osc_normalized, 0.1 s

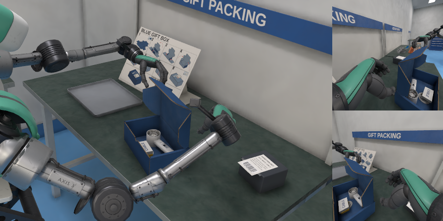R 644 -203 235, 1 65 -76, 85 39 35, 47, tips 15 16 125, 21 77 125, 4 78 125, -13 78 122, -28 80 109. L 678 178 206, -17 -68 -71, -75 56 -36, 46, tips 15 -16 124, 21 -77 126, 4 -78 125, -13 -78 122, -27 -80 109. Base. Camera 13 -933 817, 48 73 -49, 85 -52 6

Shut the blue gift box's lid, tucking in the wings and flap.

[0.012, 0.112, -0.059, 0.016, 0.011, 0.013, 0.03, 0.000, 0.000, 0.000, 0.000, 0.000, 0.000, 0.000, 0.000, 0.000, 0.000, 0.000, 0.000, 0.000, 0.000, 0.000, -0.001, -0.062, -0.015, 0.000, 0.000, 0.000, 0.04, 0.000, 0.000, 0.000, 0.000, 0.000, 0.000, 0.000, 0.000, 0.000, 0.000, 0.000, 0.000, 0.000, 0.000, 0.000, 0.000, 0.000, 0.000]
